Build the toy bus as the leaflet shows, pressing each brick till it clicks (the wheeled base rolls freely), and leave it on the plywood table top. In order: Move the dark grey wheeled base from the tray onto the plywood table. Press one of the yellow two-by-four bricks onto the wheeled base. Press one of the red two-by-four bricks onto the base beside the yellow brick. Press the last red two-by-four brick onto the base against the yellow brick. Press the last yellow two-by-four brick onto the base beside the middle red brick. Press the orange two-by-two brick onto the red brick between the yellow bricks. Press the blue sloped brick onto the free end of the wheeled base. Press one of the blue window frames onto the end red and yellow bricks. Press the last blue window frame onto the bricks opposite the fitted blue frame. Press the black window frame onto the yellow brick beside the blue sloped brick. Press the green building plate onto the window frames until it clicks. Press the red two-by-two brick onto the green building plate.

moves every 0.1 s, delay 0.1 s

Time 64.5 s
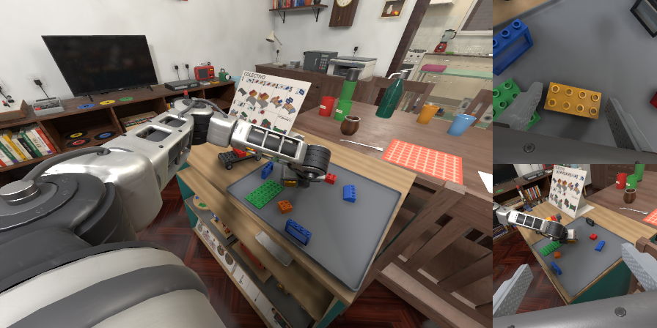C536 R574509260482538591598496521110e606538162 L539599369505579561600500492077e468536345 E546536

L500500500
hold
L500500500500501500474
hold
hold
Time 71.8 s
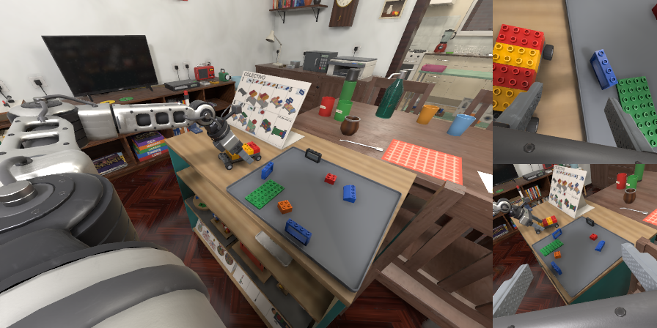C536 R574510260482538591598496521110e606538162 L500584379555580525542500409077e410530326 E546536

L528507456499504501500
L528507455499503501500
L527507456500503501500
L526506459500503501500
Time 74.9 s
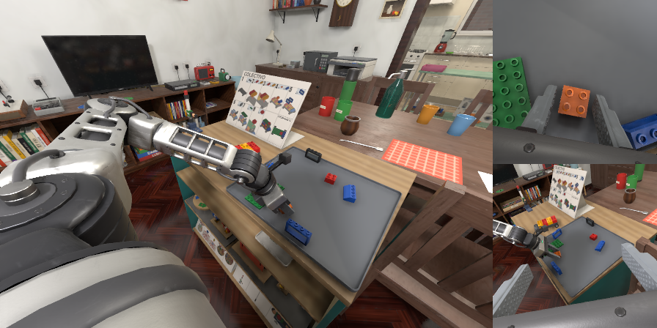C536 R574509260482538591598496521110e606538163 L527599340555581519533500405037e429533338 E546536

hold
hold
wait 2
L500489500
L499478502
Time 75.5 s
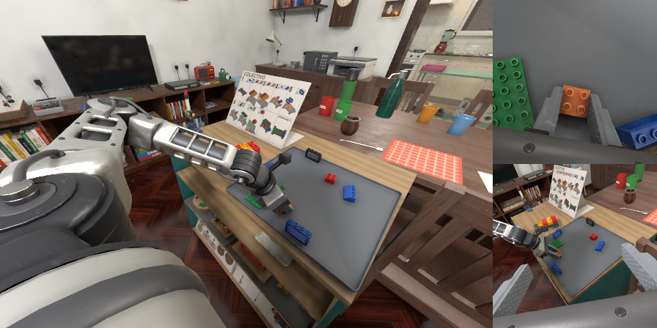C536 R574509260482538591598496521110e606538162 L527598340555581519533500405030e428532338 E546536

L494472510500499500500
L489472520
L483479533500498500500
L479487541500497500500
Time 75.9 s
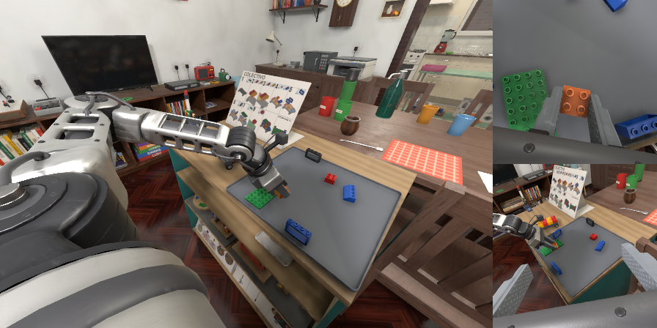C536 R574509260482538591598496521110e606538163 L522586349555581520534500406030e421530334 E546536

L477493545500497500500
L476495546500497500500
L475496545500497500500
L475496545501497500500
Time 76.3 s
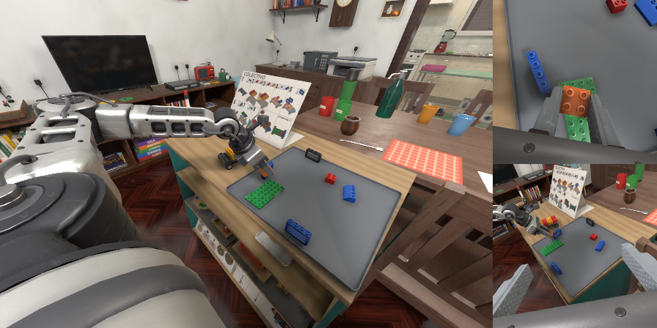C536 R574509260482538591598496521110e606538162 L512584369554581522539499408030e416530330 E546536

L476496546501497501500
L476496545500496501500
L477496543500497500500
L478496542501497500500
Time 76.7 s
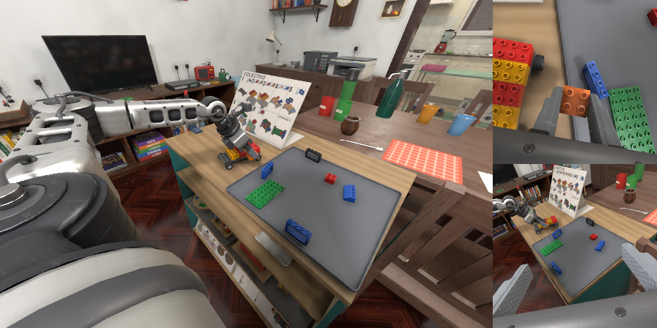C536 R574509260482538591598496521110e606538163 L501582389552582525543500410030e416530331 E546536

L481497538501497500500
L483499532
Re500499500 L485501527500498500500e509497506
L488502522
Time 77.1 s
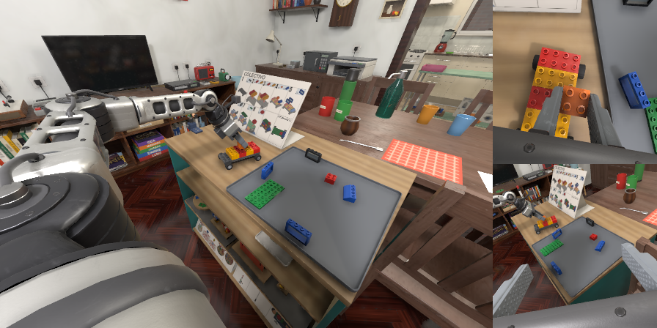C536 R574509260482538591598496521110e606538162 L493582404552581526546500411030e420530333 E546536

L494505513
L497510505
L499507501
hold
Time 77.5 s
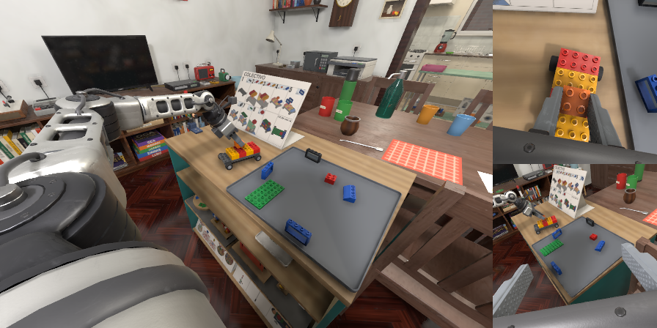C536 R574510260482538591598496521110e606538162 L491584408552581527546500411030e422530334 E546536

hold
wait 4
L500499500
hold
hold
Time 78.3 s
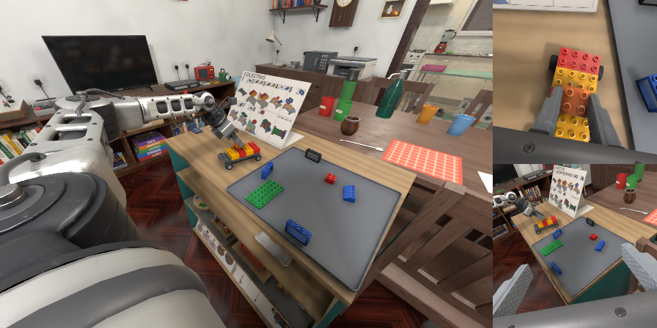C536 R574510260482538591598496521110e606538162 L491584407551581527547500411030e422530334 E546536

hold
L501503499
L501506499
L501507499
L500505500
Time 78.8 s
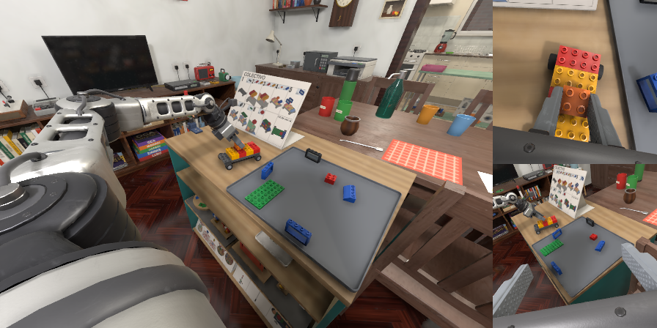C536 R574510260482538591598496521110e606538162 L492586407551581527547500412030e422530334 E546536

L500503500
L500503500
L499502501
L499502502
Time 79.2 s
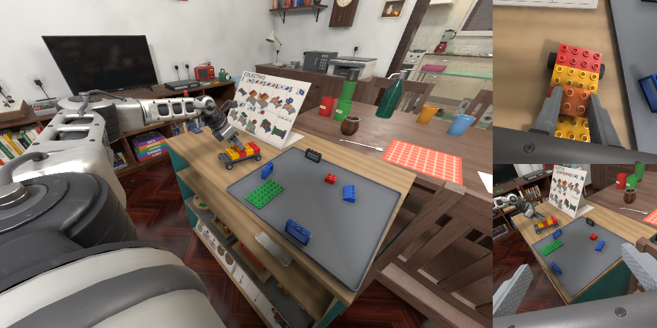C536 R574510260482538591598496521110e606538162 L492587407552581527546500411030e422530334 E546536

hold
L500503500
L499506499500500501500
L499509499499500502500
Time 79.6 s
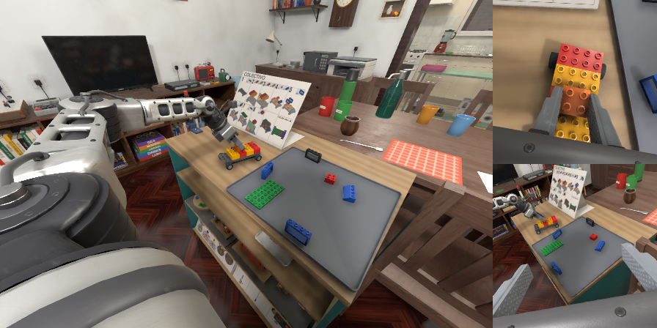C536 R574510260482538591598496521110e606538163 L492587408552581528547500412030e422531335 E546536

L499514499
L500516500499500502500
L499516499
L498515499
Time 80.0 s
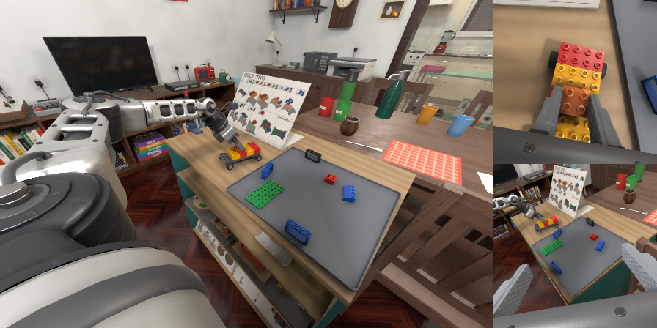C535 R574510260482538591598496521110e606538163 L492588408552581528547500412030e423531336 E546536

L498509498499500502500
L498503498499500501500
L499502499
L500502500500500500500
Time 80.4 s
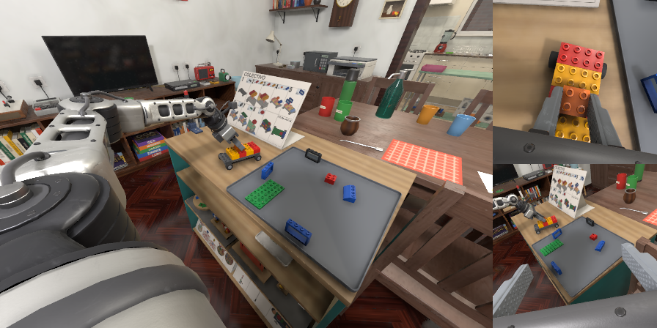C536 R574510260482538591598496521110e606538162 L492588407551581527547500412030e422531335 E546536

L500502500500500500500
hold
L500502500500500500510
L500502500500500500509
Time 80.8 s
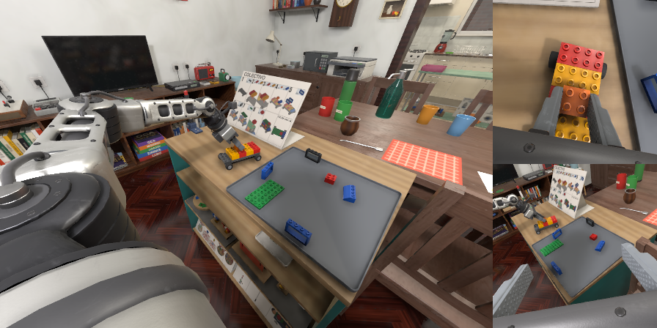C536 R574510260482538591598496521110e606538162 L491588408551581527547500412035e422531335 E546536

hold
hold
hold
hold
L501489499500500500538
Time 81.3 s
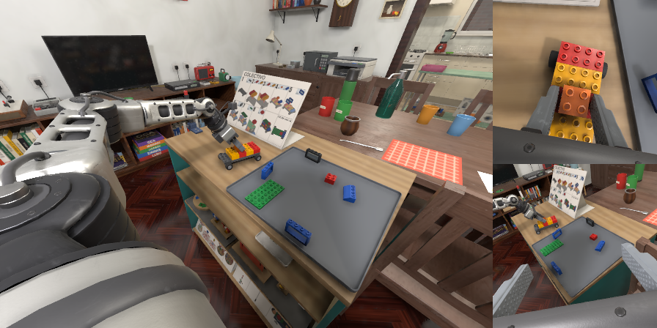C536 R574510260482538591598496521110e606538162 L491588407551581527547500412039e422531334 E546536

L505479497500501500500
L519481490500505500500
L533491481500509500500
L542498476500512499500
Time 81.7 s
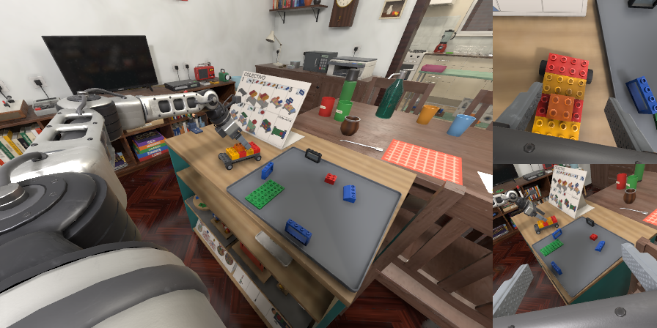C536 R574510260482538591598496521110e606538162 L500581403553581524540500408077e423530335 E546536

Re500499500 L545502474500514499500e517497509
L547505473500514499500e520497510
L546505473501513498500e521499510
L545506473500513498500
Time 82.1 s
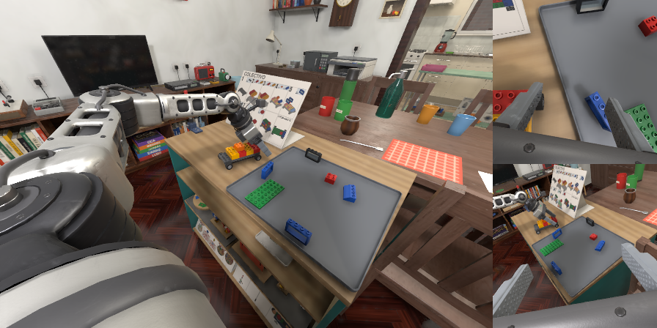C536 R574509260482538591598496521110e606537162 L520583391559580513520500402077e432529339 E546536

L545505473500514499500
L546505473500514499500
L546505473500513499500
L545505473500513498500
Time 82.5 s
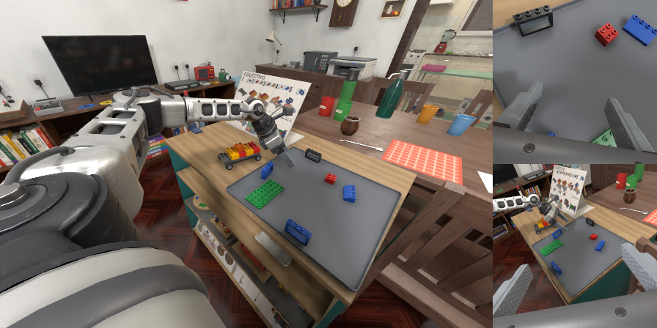C536 R574510260482538591598496521110e606538162 L540585379561579500500500400077e445530344 E546536

L545505473500514498500
L545505473500513499500
L544505473500513499500e541504502
L541505475500513499500e539504499
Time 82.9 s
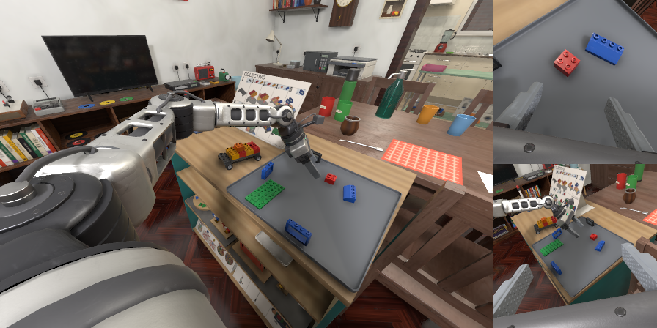C536 R574510260483538591598496521110e606537162 L560588367561578487479500402077e462533345 E546536

L538505477500511499500e538506497
L534504479499510499500
L529503483499509499500
L523503486500506499500
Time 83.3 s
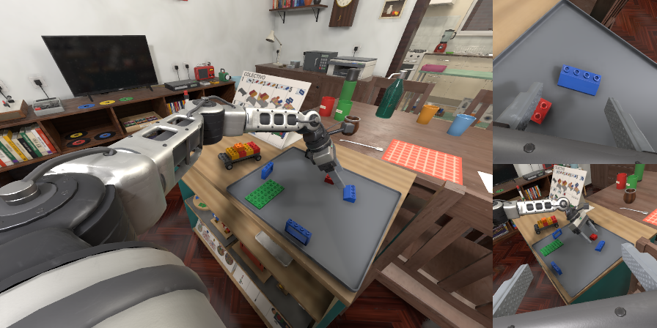C536 R574509260482538591598496521110e606537162 L576589358559577476463499407077e478536343 E546536

L518502489500504499500
L510500495
L503500499
hold
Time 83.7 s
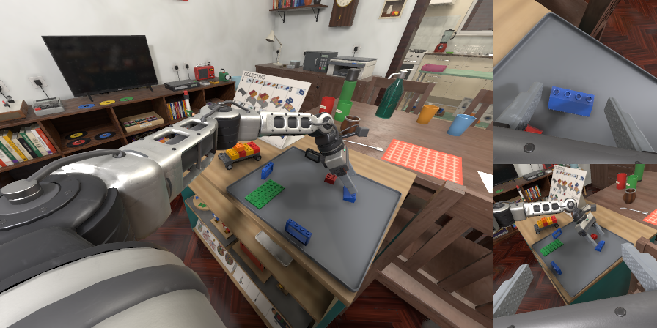C536 R574509260482538591598496521110e606537162 L581590355559576474460500408077e483537342 E546536

hold
L502511499
L504522498501501500500
L504523497
L503517498500500500500
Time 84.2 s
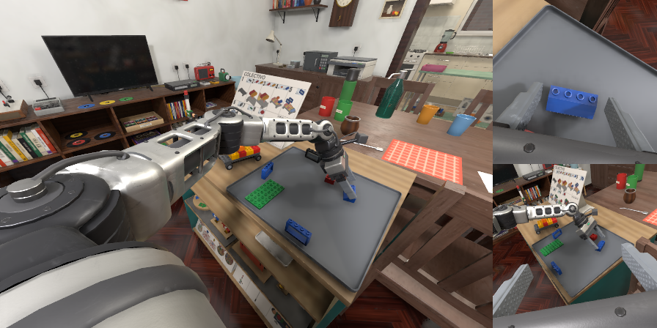C536 R574510260482538591598496521110e606537162 L582597354559577474459500409077e485541340 E546536

L502510499
hold
hold
hold
L500500500500500500474
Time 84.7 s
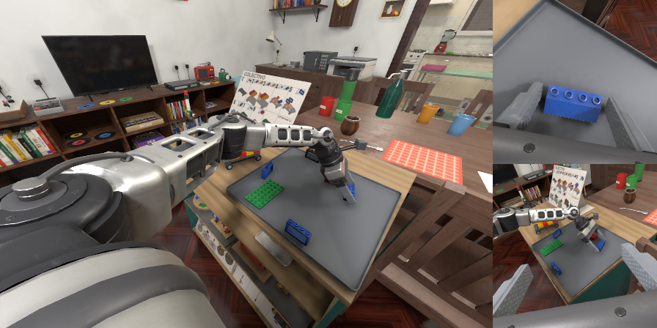C536 R574509260482538591598496521110e606537162 L583600354559577474459500409077e486542340 E546536

hold
hold
hold
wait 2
L499489501
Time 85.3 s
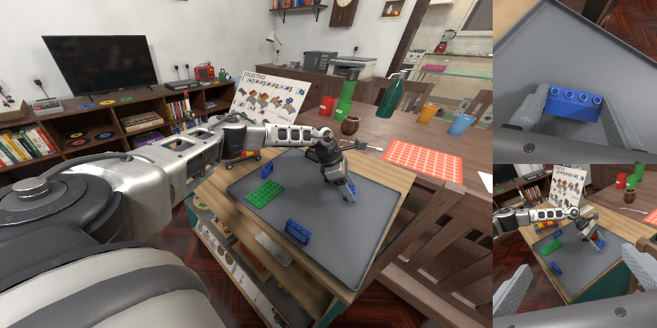C536 R574509260482538591598496521110e606537162 L583600354559577474459500409062e486542340 E546536

L495478502500499500500
L482475509500495500500
L467479515500491500500
L457484519500489500500
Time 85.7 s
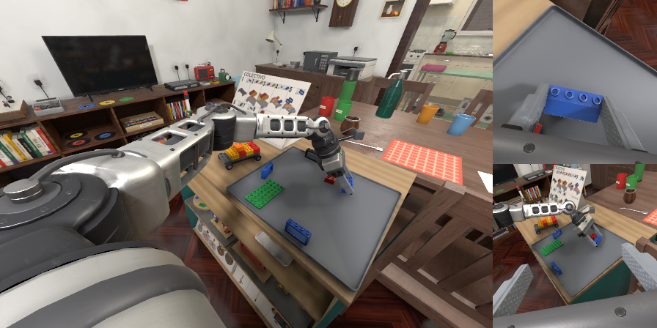C536 R574509260482538591598496521110e606538162 L575590357560577479466500406062e475536344 E546536

L453489521500489500500e449486506
L452492522499489500500
L452491522499488500500
L451491521500488500500
